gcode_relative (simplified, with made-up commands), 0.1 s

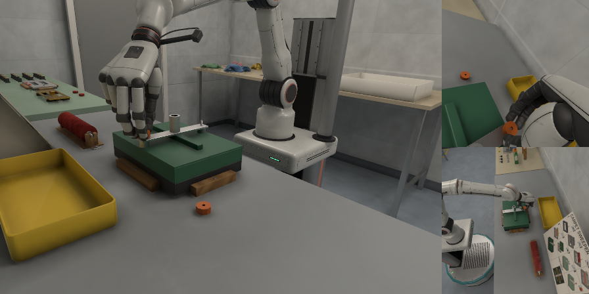R 694 93 937, 0 -1 -100, 83 56 0, 20, tips 22 45 176, 34 87 178, 9 84 178, -14 60 79, -31 59 72. Camera 1016 686 1145, -65 -67 -35, -73 68 4

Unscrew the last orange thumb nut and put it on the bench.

G91 G1 X0.9 Y0.2 Z0.1 A0.0 B-0.1 C7.3 S4.9
